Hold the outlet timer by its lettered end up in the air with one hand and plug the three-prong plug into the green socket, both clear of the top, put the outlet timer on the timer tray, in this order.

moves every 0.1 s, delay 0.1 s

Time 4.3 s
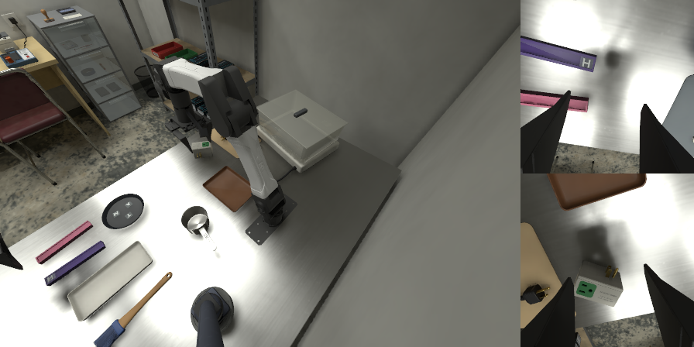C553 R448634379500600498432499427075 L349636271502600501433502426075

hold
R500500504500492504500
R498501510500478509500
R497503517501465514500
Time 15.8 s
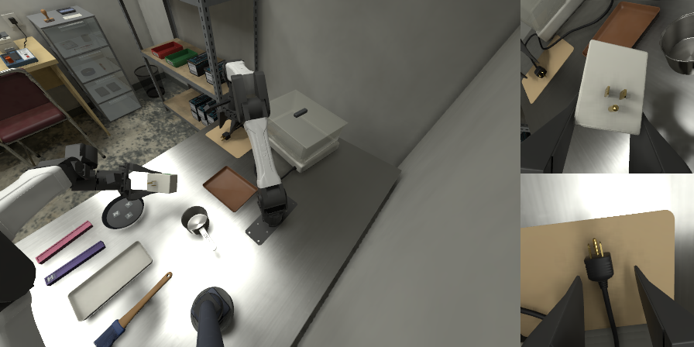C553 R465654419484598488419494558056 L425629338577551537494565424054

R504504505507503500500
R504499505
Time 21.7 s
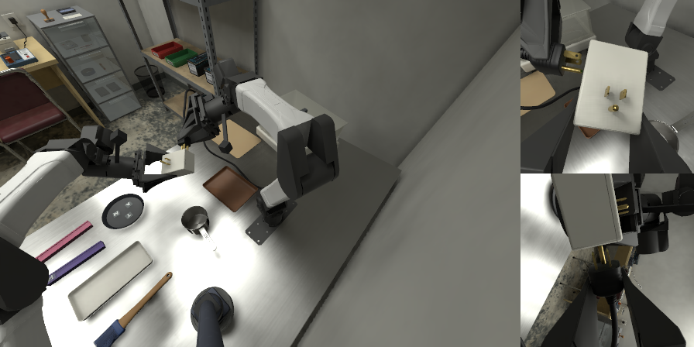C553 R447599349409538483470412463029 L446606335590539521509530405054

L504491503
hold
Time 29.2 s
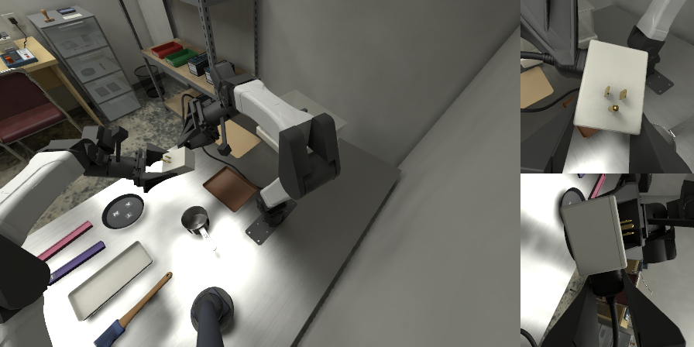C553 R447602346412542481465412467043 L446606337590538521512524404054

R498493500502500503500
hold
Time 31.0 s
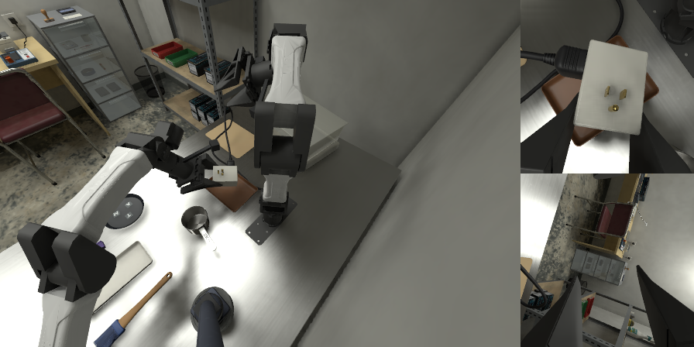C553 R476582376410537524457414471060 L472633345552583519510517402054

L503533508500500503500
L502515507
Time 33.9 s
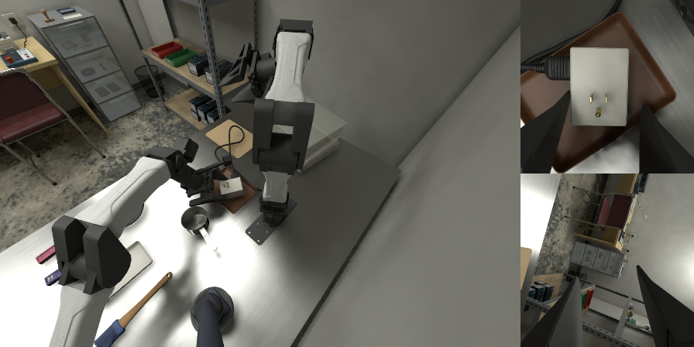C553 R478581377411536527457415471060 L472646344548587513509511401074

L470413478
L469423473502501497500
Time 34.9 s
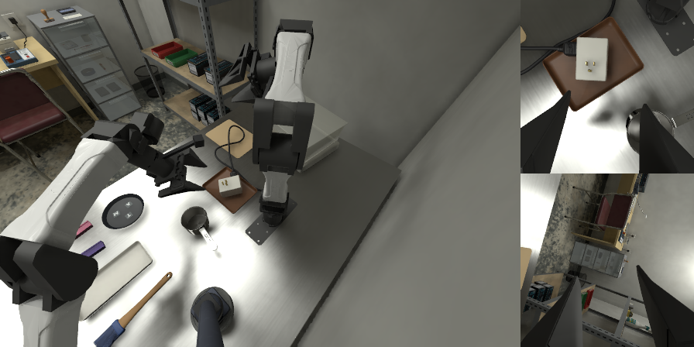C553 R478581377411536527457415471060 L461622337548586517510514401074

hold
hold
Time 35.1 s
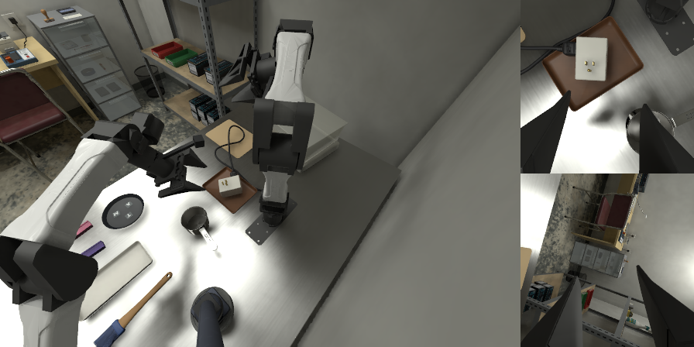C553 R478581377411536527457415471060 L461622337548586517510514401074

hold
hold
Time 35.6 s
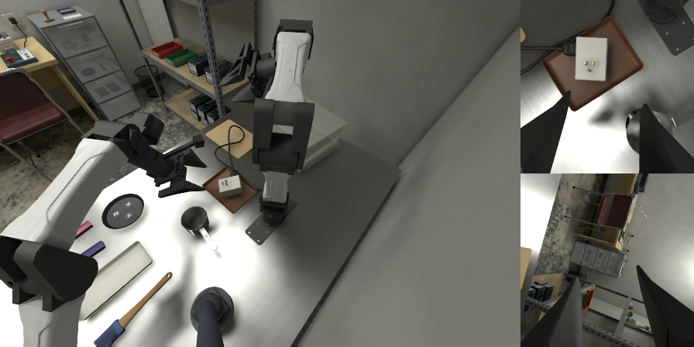C553 R478581377411536527457415471060 L461622337548586517510514401074

hold
hold
hold
hold
hold
hold
hold
L500490493
done
